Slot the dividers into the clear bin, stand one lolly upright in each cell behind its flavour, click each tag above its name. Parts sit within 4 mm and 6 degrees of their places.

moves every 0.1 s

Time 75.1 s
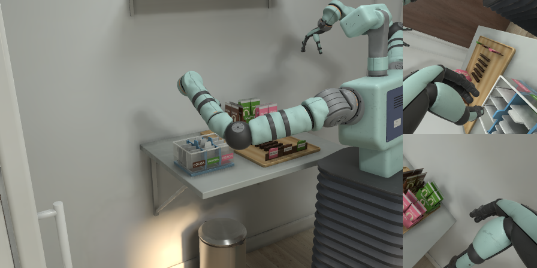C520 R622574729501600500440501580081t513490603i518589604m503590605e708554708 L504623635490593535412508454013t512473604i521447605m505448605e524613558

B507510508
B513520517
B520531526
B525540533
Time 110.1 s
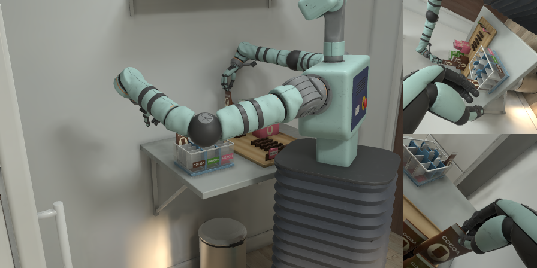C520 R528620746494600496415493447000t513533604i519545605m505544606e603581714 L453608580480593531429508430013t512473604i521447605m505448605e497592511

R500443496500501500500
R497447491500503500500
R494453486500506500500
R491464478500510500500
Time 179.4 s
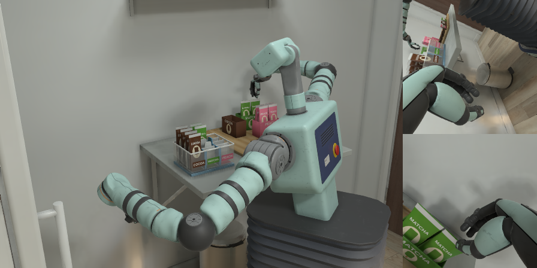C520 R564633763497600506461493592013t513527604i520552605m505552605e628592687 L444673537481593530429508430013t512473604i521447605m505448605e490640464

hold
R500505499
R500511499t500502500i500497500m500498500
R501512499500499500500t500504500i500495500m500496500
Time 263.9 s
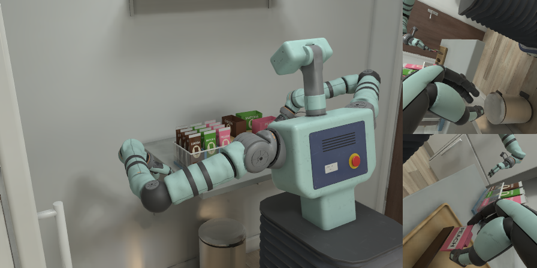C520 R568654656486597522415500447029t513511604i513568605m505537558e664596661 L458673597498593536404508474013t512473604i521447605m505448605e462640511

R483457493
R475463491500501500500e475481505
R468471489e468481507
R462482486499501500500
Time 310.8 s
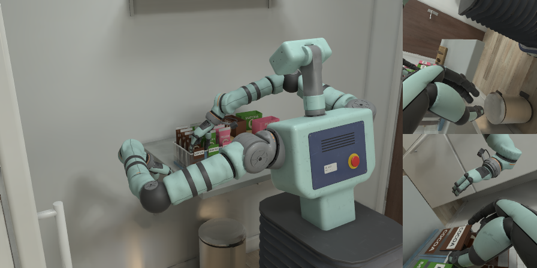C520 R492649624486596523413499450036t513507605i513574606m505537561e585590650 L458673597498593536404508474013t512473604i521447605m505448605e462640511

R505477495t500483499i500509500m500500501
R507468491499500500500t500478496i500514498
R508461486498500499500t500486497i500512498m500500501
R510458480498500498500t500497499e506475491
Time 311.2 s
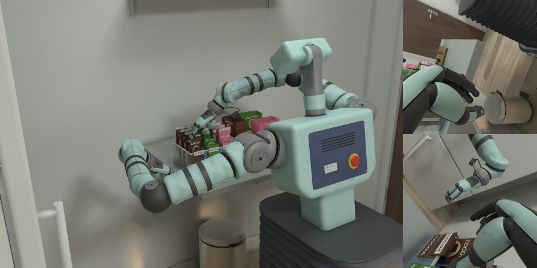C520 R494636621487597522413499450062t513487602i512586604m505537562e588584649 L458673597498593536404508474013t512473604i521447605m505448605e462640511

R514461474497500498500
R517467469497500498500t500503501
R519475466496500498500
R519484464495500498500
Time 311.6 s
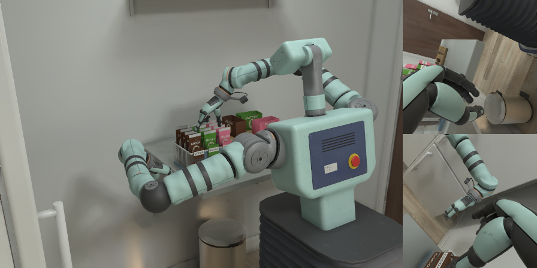C520 R501622608490598517413499451062t513489603i512589604m505537562e591572645 L458673597498593536404508474013t512473604i521447605m505448605e462640511

R517492468496500498500
R515496473497500498500e501489492
R512498479e500492493
R509499485498500499500e500496496
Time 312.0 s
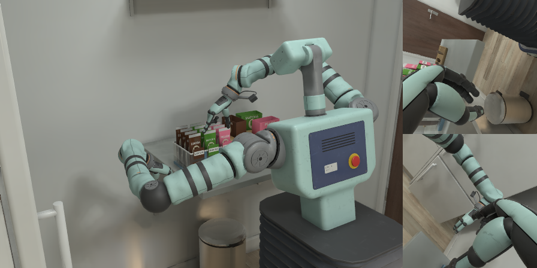C520 R508620596492599513413500451061t513489603i512589604m505537562e593567641 L458673597498593536404508474013t512473604i521447605m505448605e462640511

R505499492e499500499
Re498501500
hold
hold
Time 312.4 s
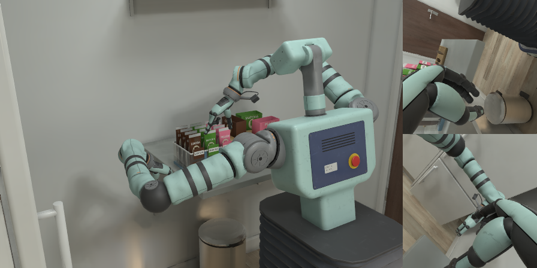C520 R509620594493599512413499451061t513489603i512589604m505537562e593566641 L458673597498593536404508474013t512473604i521447605m505448605e462640511

L502492492t500504500i499496500m500496500
L502484484t500510500i499491500m500491500
L503476476t500515500i500486500m500486500
L503470469t501518500i500483500m500483500
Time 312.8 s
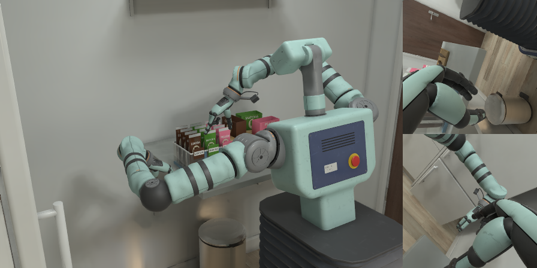C520 R509620594493599512413499451061t513489603i512589604m505537562e593566641 L458667590498593536404508474029t512481604i520440605m505440605e463635505

L503467464t501519500i500482500m500482500
L503466463t500519500i500482500m500482500
L503470469t500518499i500483499m500482500
L503477476
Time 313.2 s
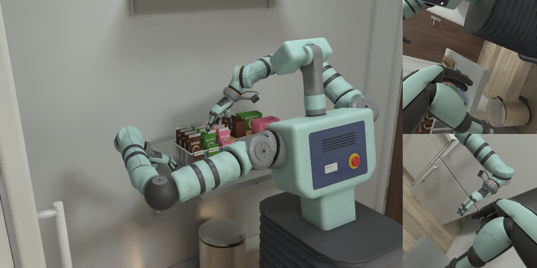C520 R509620594493599512413499451061t513489603i512589604m505537562e593566641 L460653575498593537404508474074t513504604i520417605m505417605e468628493

L502487487i500494499m500493500
L501495496
hold
hold
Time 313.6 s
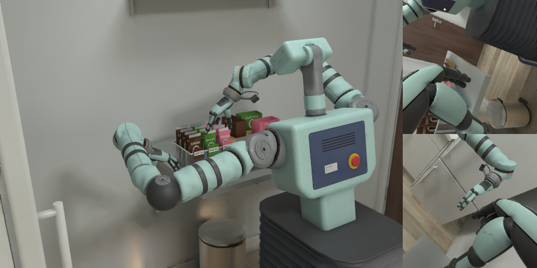C520 R509620594493599512413499451061t513489603i512589604m505537562e593566641 L460650572498593536404508474081t513510603i520411604m506411605e469627490

hold
hold
L502498500
L503498500
hold
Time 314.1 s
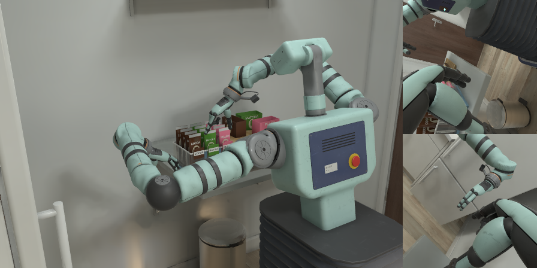C520 R509620594493599512413499451061t513489603i512589604m505537562e593566641 L460650572498593536404508474081t513510603i520411604m506411605e469627490

hold
hold
hold
hold
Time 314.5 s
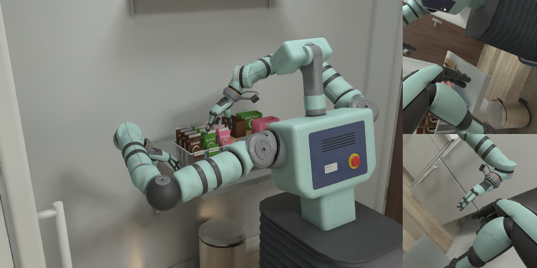C520 R509620594493599512413499451061t513489603i512589604m505537562e593566641 L460650572498593536404508474081t513510603i520411604m506411605e469627490

hold
hold
hold
hold
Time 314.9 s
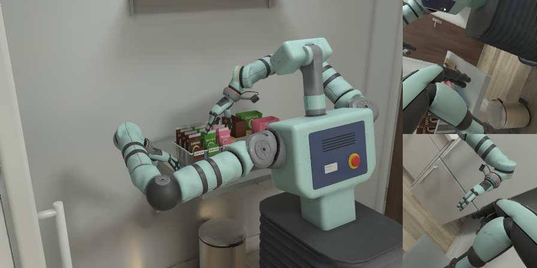C520 R509620594493599512413499451061t513489603i512589604m505537562e593566641 L460650572498593536404508474081t513510603i520411604m506411605e469627490

done
